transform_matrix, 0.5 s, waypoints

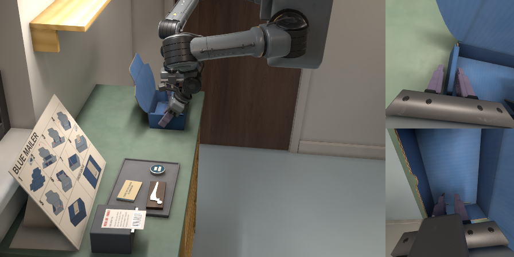R 437 -99 60, -6 0 -100, 100 8 -6, 22. L 457 66 38, 53 -3 -85, 3 -100 5, 30. Base. Camera 222 1694 993, 6 -86 -51, -100 -9 3
right matrix: -0.078 0.995 -0.056 0.437 0.997 0.078 -0.004 -0.099 0.001 -0.056 -0.998 0.060; gripper: 0.022
left matrix: 0.849 0.027 0.527 0.457 0.050 -0.998 -0.030 0.066 0.526 0.052 -0.849 0.038; gripper: 0.030
base: 0.000 0.000 0.000

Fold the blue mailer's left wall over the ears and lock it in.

right matrix: -0.078 0.995 -0.056 0.436 0.997 0.078 -0.004 -0.099 0.000 -0.056 -0.998 0.057
left matrix: 0.820 0.049 0.571 0.458 0.043 -0.999 0.025 0.074 0.571 0.004 -0.821 0.028; gripper: 0.000
